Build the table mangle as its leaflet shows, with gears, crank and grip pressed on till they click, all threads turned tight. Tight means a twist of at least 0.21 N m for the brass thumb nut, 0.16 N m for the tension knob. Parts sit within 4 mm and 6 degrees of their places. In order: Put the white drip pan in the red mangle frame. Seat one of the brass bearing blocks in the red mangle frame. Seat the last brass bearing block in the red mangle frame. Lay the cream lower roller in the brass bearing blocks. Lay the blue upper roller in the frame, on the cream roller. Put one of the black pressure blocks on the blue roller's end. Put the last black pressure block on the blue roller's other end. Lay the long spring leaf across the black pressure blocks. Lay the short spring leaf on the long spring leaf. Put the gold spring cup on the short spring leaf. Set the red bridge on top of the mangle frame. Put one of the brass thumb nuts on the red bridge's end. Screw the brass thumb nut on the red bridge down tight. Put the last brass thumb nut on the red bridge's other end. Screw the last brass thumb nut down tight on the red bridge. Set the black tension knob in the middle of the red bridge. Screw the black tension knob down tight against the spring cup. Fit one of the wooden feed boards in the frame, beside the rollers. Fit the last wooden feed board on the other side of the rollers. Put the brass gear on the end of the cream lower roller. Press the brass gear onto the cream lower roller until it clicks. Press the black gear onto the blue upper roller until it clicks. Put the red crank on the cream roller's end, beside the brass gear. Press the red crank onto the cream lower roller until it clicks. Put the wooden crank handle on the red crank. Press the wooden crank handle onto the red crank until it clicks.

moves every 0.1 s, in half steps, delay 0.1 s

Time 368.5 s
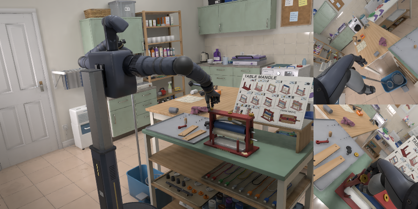C515 R576615635500600499551501586021t515522625i515571625m507543574r490541565l479539559e529536550 L441546774500600500426500433075t515498625i524408625m506408626r490460566l479460559e352538764

R500500500500440500500
R499500502502436501500
R499500502502424501500
R499500502500410500500
R499498502500402500500
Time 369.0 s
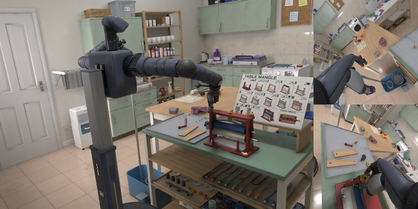C515 R576615635500600500494500600021t515522625i515571625m507543574r490540566l479539560e533540554 L441546774500600500426500433075t515498625i524408625m506408626r490460566l479460559e352538764

R500500500499398502500e547540564
R500500500497398501500
R502500501498404499500
R500500500497438501500
R500500500497476501500
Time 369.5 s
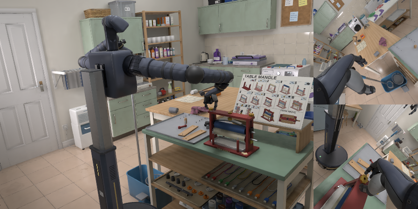C515 R576615635500600501417500556021t515522625i515571625m507543574r490540566l479539560e544551571 L441546774500600500426500433075t515498625i524408625m506408626r490460566l479460559e352538764

R499500497
hold
hold
hold
hold
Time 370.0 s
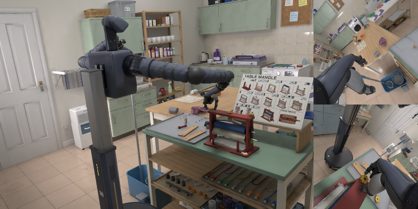C515 R576614635500600500412500547021t515522625i515571625m507543574r490540566l479539560e546552573 L441546774500600500426500433075t515498625i524408625m506408626r490460566l479460559e352538764

R502502501
hold
hold
hold
hold
R500500500500492500500t500506500i500495500
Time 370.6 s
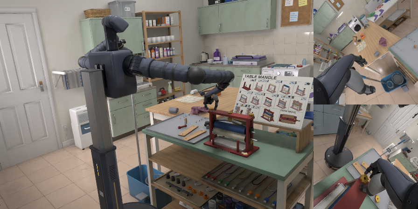C515 R576615635500600499412500547021t515522625i515571625m507543574r490540566l479539560e546552574 L441546774500600500426500433075t515498625i524408625m506408626r490460566l479460559e352538764

R500500500500486500500
R500500500500492500500t500506500i500495500
R500500500500508500500t500505500i500495500e497490492
R498500499500546500500t500505500i500499500
R498500499501582498500t501505499i501496499l500500499
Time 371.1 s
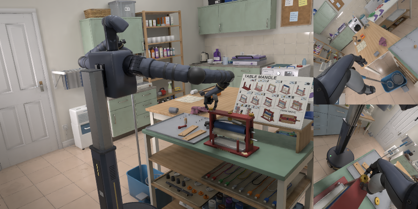C515 R576615635500600499410500544013t515527625i515567626m507543574r490540566l479539560e546552574 L441546774500600500426500433075t515498625i524408625m506408626r490460566l479460559e352538764

R499500497501598498500t502511497i502489497m500500498r500501498l500500498
R499498497500600500500t503518494i502482494m500500497r500500497l500500497
R498498499500600500500i502481494m500500497r500500497
R498500499501600498500t504518494i503480494m500500497r500500497l501500497
R498498499503586499500m500500497r500500497
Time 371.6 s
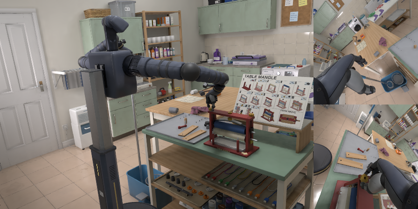C515 R576615635500600498474502596010t514530624i515566625m507544571r490540563l479539557e536543558 L441546774500600500426500433075t515498625i524408625m506408626r490460566l479460559e352538764

R498498499503572499500m500500497r500500497l501501498
R498500499501566498500m500500497r500500497l500500498
R498500499501562498500
R498498499500558500500m500500497r500501497l500500498
R497498501500558500500
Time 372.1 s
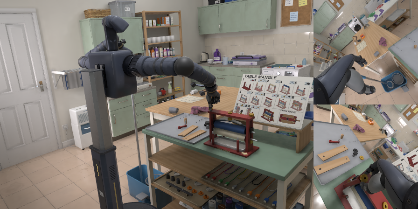C515 R576615635500600499541501591010t515530624i516566625m507544567r490540559l479539554e529536550 L441546774500600500426500433075t515498625i524408625m506408626r490460566l479460559e353538764

R499500502501560498500m500500497l500501498
R499498502501564498500
R499498502500568500500m500501498r499501499l500501499
R499498502498576499500
R499498502499588497500
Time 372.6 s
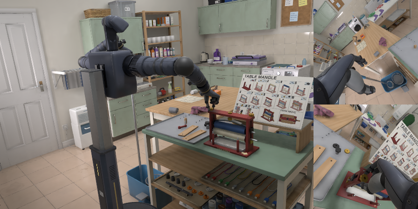C515 R576615635499600500584501554010t515530624i516566626m507544563r490541557l478540552e530537551 L441546774500600500426500433075t515498625i524408625m506408626r490460566l479460559e353538764

R501498503499598497500r500502499l500501499
R502498501501602498500e551548563
R502498501498602499500t502510497i501489497r500501500
R502498501498602499500t500501500i500499500r500499500l500499501
R501498503498584499500t500499500i500502500
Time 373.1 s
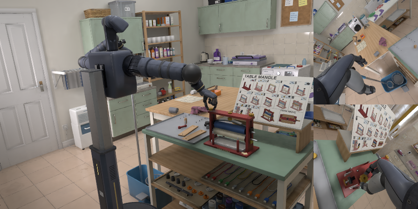C515 R576615635500600501595500470011t515528624i516565625m507545562r490543556l478542551e541548564 L441546774500600500426500433075t515498625i524408625m506408626r490460566l479460559e352538764

R499498502498546499500t500499500i500504500r500499500
R500498500497498501500t501498500i500504500
R501500498497446501500t501495500i500505500m500499502r500499502l501500501
R499500497500412500500t501495500i500503500m500499506r500499504
R497500497500400500500t501497500m499500507l501499505
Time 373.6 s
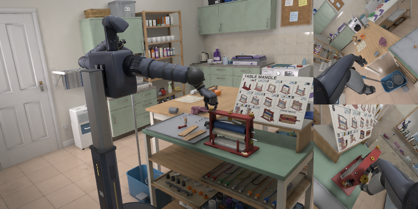C515 R576615635500600499587500451018t514525625i516570626m507545563r490541557l478541552e543552569 L441546774500600500426500433075t515498625i524408625m506408626r490460566l479460559e352538764

R498498499500398500500m499500506r500499506l500499504
R500498500502398501500m500500506
R500500500502404501500m500500502r500500504l500500502
R500500500502414501500m500500502r500500502
R500500500502424501500m500500502r500500502l501500502
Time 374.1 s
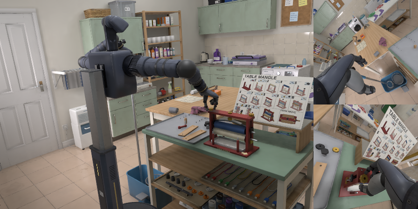C515 R576615635500600499592500539021t515521625i516572626m506544572r490540564l478540556e532539553 L441546774500600500426500433075t515498625i524408625m506408626r490460566l479460559e352538764

R501498498502432501500m500500502
R503498499502438501500l500500502
R503498499500442500500
R502500501500444500500
R500500500500442500500
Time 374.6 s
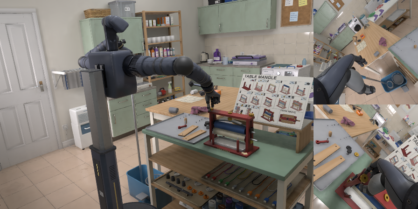C515 R576615635500600499552501586021t515521625i516572626m506544574r490540566l478540559e529536550 L441546774500600500426500433075t515498625i524408625m506408626r490460566l479460559e352538764

R500500500502440501500
R499498502502438501500
R499498502500426500500
R499500502500410500500
R499500502502402501500e545538552
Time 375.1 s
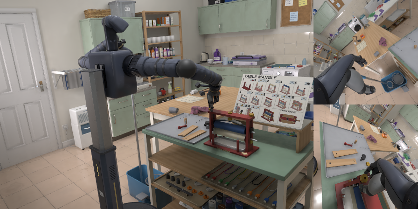C515 R576615635500600499496501600021t515521625i516572626m506544574r490540566l478540559e533540554 L441546774500600500426500433075t515498625i524408625m506408626r490460566l479460559e352538764

R501500503501400503500
R502500501500398500500
R498502499498400499500
R498500499497428501500
R500500500497468501500
